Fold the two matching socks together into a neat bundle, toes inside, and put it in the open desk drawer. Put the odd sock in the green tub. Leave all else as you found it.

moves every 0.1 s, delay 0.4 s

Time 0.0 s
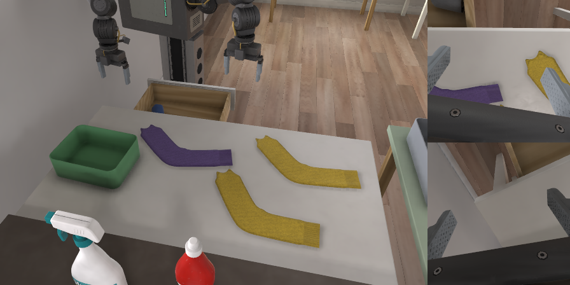C541 R401692563500600500590500457110e368580599 L527670531500600500590500457110e561575578

hold
R500497500 L500497500
R500491500e500491500 L500491500e500491500
R500483500e500483500 L500483500e500483500
R500475501e500476501 L500475501e500476501
R500473501e500475502 L500473501e499476502
R500475500e500476501 L500474501e500476501
R500477500e500477500 L500476500e500477500
R500478500e500478500 L500478500e500478500
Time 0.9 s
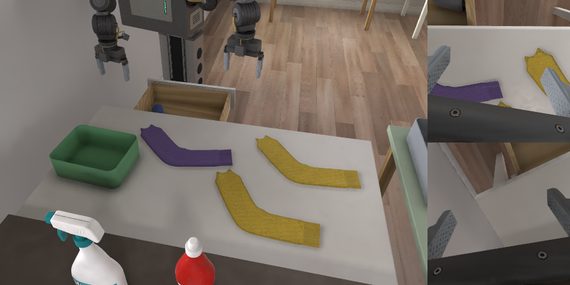C541 R401687562500600500590500457110e368576600 L527665531500600500590500457110e561572578

R500479500e500478500 L500479499e500479499
R499482501e500481498 L499482500e500480498
R499487501e500485497 L499487500e501484497
R500494500
hold
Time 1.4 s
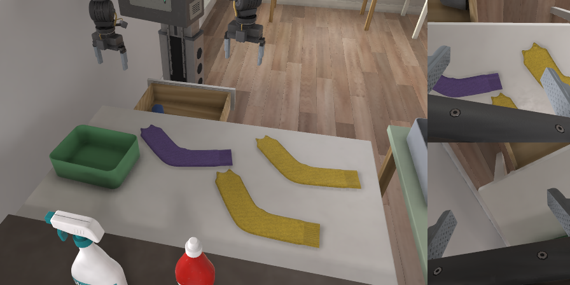C541 R401674563500600500590500457110e368564600 L527652531500600500590500457110e560560578

hold
hold
L500499501
hold
hold
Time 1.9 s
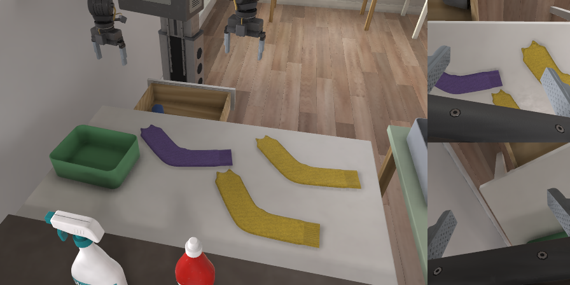C541 R401670563500600500590500457110e368559599 L526648531500600500590500457110e561554577

L502500500500500501500
L504502500500501502500
L506503501500501503500
L507504502499502504500
L507506502499502505500e519518508
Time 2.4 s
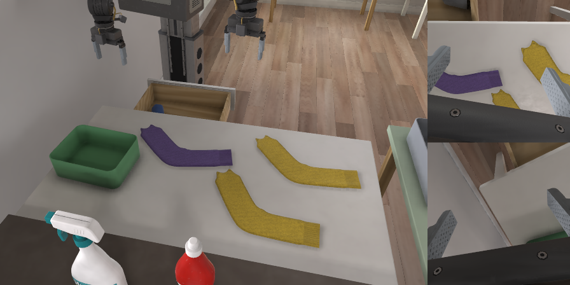C541 R401670563500600500590500457110e368558599 L527648531500600500590500457110e561554577

L507510502499503507500e521524508
L507513502500505508500e522528508
L506516502500506509500e522532508
L502518502499507510500e522537507
L497521502499509511500e520541504
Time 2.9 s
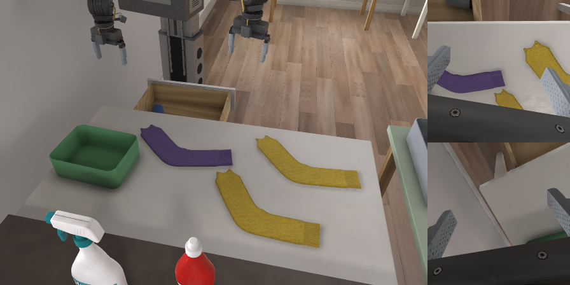C541 R401670563500600500590500457110e368558599 L530650531493600499589506455110e566559580

L492524501499512511500e518547500
L485527500499514512500e514552495
L477528499498516513500e509552492
L469528498497518514500e504555488
L461526497496521514500e497555481
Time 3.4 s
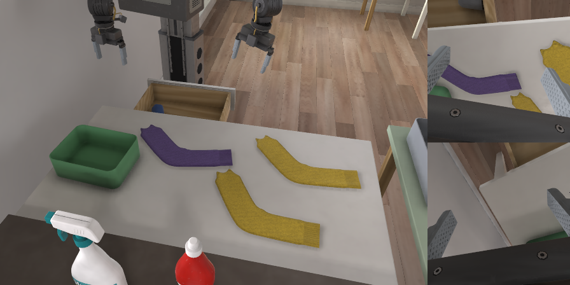C541 R401670563500600500590500457110e368558599 L531659532476597501580521444110e578576584

L452523495495524514500e489553474
L446520495494526513500e482547468
R499500500 L439516495493529512500e473543463
L433510494491532512500e464539457
L427506495489534511500e457531455
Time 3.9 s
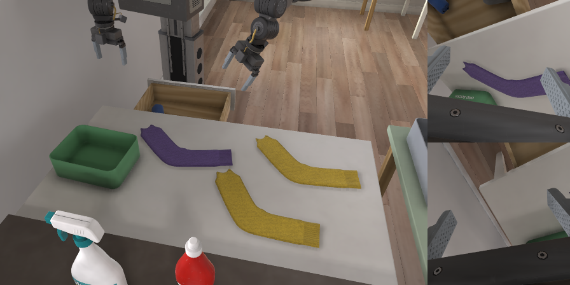C541 R401670563500600500590500457110e368558599 L516673531455589508552533421110e581603579

L424504497486536510500e450521452
L420502499483539509500e443511451
L420500502482540508500e438501453
L422499504480541507500e434493457
L426499506478541505500e431484461
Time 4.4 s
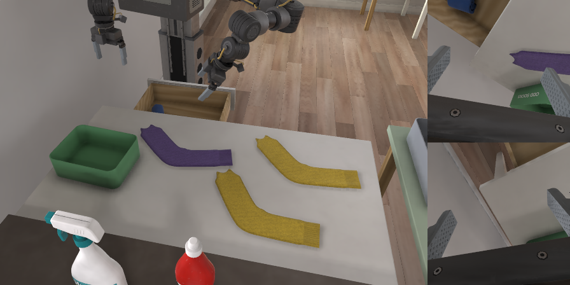C541 R401670563500600500590500457110e368558599 L484680529445580523496525403110e566623560

L433499506477540503500e432475468
L441498506477539502500e434468474
L448497504476538500500e435463480
L457496502477535498500e440462487
L464494498477533497500e444459494
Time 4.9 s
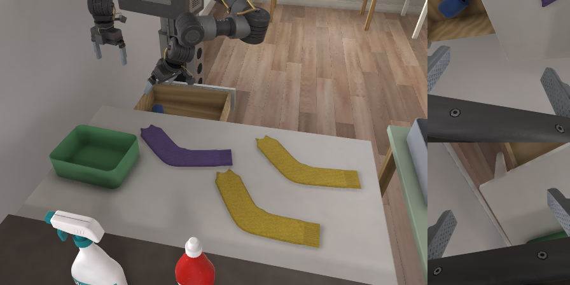C541 R401670563500600500590500457110e368558599 L445680531456584532432491428110e534623537

L470494495478531496500e448462499
L476492491479529495500e453461503
L480492490481526494500e458463506
L485491488482522494500e463465509
L488491488484519494500e469470510
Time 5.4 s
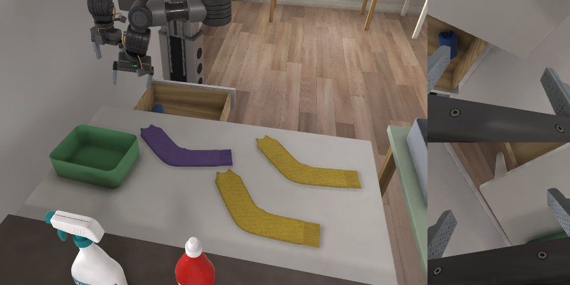C541 R401670563500600500590500457110e368559600 L422678532474595518403476489110e502605529

L492490488486516494500e474474510
L494491489489513495500e479480509
L495492491491510496500e484484508
L497495493494507497500e488489506
L498496496496504498500
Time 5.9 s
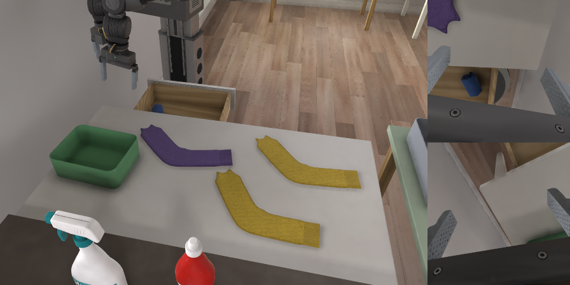C541 R401670563500600500590500457110e368558599 L414674526487599495407490535110e482588532

hold
hold
hold
B500500501
B500500505
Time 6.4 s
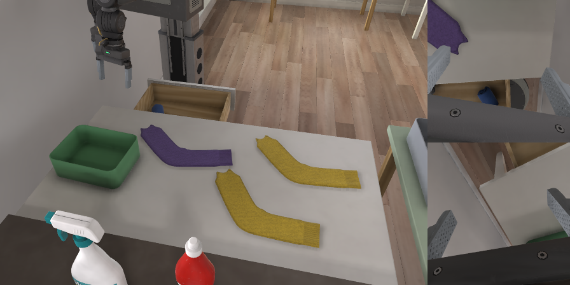C541 R401670563500600500590500457110e368558599 L412671523491598485412500548110e474580536

B499500511
B498500518
B498500524
L502500500 B497500530
R501500500 B497500535
R501500500 L501500500 B496500540
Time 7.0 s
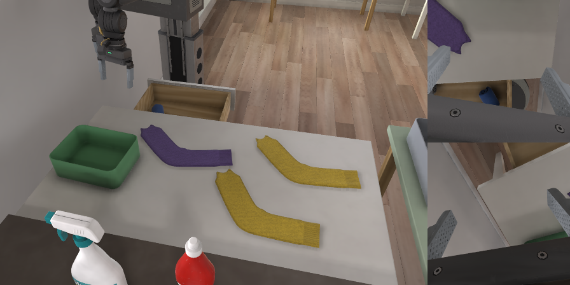C541 R403670562500600500591500459110e369558598 L414671522492598484411500546110e476580536

B496500546
B496500551
B495500556
L501500500 B494500561
R501500500 B494500565
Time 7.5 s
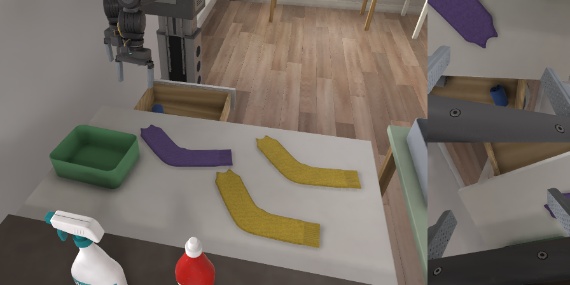C541 R417670559500600500595500470110e378558592 L433671521494598484406500535110e491580542

B494500569
B494500573
L501500501 B493499578
B493499581
L501499501 B492499583
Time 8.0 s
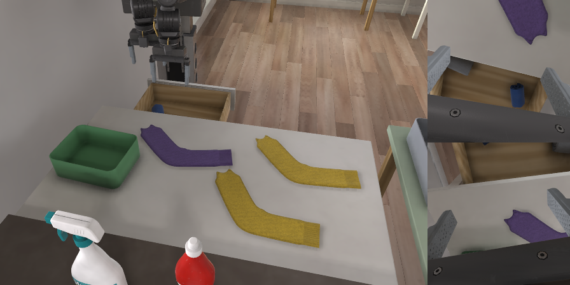C541 R441670558500600500600500491110e396558582 L465671524497598483401500515110e516580556

B492499584
R500499501 B492499586
B492499589
B492499590
B492499592
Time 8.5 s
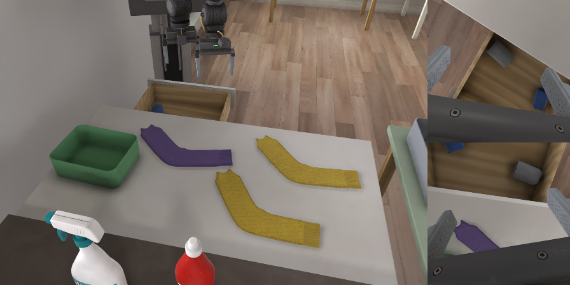C541 R473670564500600500598500519110e422559575 L506671539502598483401500487110e546580583

B492499591
B492499592
B492499591
B492499591
B492499588
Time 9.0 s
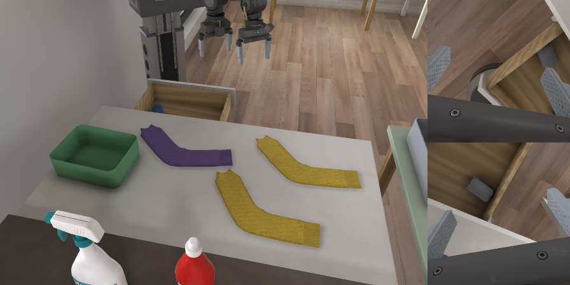C541 R506670582500600500587500549110e453558576 L544671568507598484410500456110e568580622

B492499588
B493499584
B493499583
B493499579
B493499577
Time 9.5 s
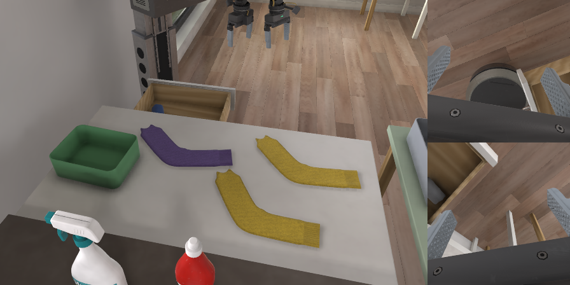C541 R531670609500600500567500574110e484558587 L572671608512598487429500430110e578580668

B494499573
B494499569
B494499565
B495499560
R499500499 L499500499 B496499556
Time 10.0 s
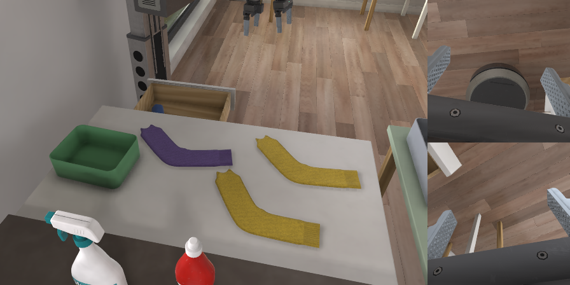C541 R545670639500600500543500590110e506558605 L585671650515598491452500412110e573580709

B496499551
R500500499 L500500499 B496499547
R500500499 B496499542
L500499499 B497499535
B498499528
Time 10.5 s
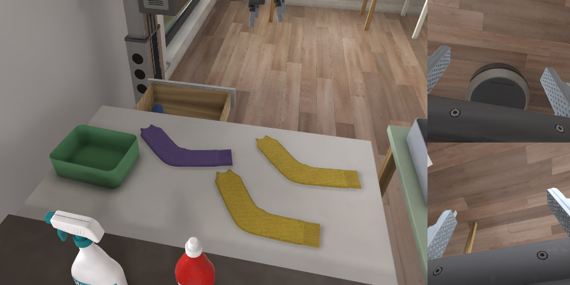C541 R550670664500600500523500597110e520558623 L586671683517598495472500404110e561580739

R500500498 L500500498 B498499523
B499499518
L500500499 B499499512
hold
L500500499 B505499502
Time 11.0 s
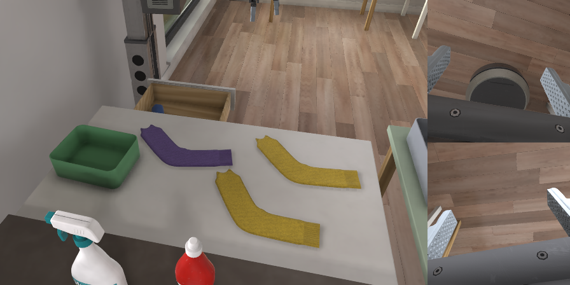C541 R550670679500600500510500600110e526558635 L584671703517598497485500401110e551580756

B516499500
B530499502
B543500507
B554500509
B561501508
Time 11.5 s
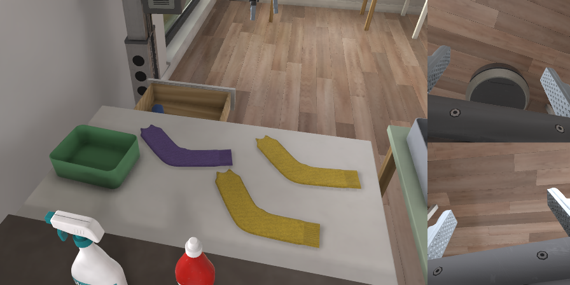C541 R550670682500600500507500600110e528558638 L583671706518598497487500401110e548580760

B565501507
R500500499 B565501507
B563501505
B558501505
B550501504
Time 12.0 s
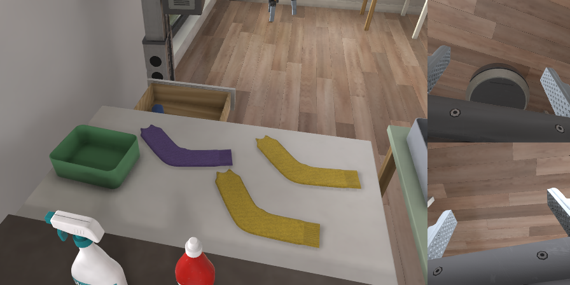C541 R576670679500600500508500600110e550558635 L609671704517598498487500401110e571580757

B539501503
B525501502
B512501501
B505501497
B505501490
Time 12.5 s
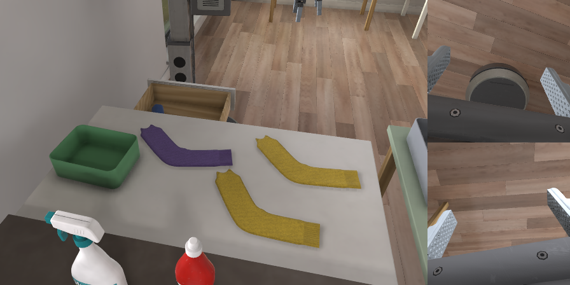C541 R606671678500600500507500600110e581558634 L639672702517599498487500401110e601580756

B510501482
B515501475
R504502498 L504502498 B519501469
B524500463
R499499499 B528500456
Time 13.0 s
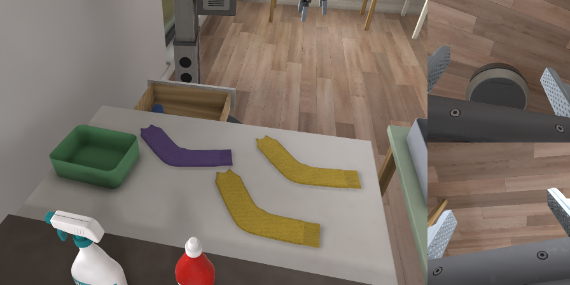C541 R610670677500600500508500600110e589558633 L644671701518598497487500401110e609580755

B533500451
B536499445
L501501498 B540499438
R501501498 B543498434
L500500498 B547498430
